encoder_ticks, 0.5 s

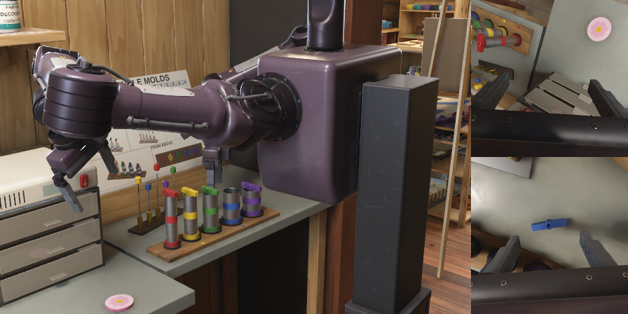R joints 106 35 -126 90 -62 12 -64, 531 -213 81, 2 1 -100, 47 -88 0, 82. L joints 141 75 -134 113 -74 32 137, 424 288 239, 2 -41 -91, -13 90 -41, 110. Torso joints 808. Base. Camera -532 1008 654, 60 -75 -29, -78 -63 -1
3252,2445,610,3069,1347,2189,1323,82,3649,2902,528,3330,1200,2413,3604,110,808,0,0,2048

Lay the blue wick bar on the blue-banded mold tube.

3191,2430,628,3027,1347,2162,1257,82,3648,2902,528,3331,1201,2412,3604,110,809,0,0,2048
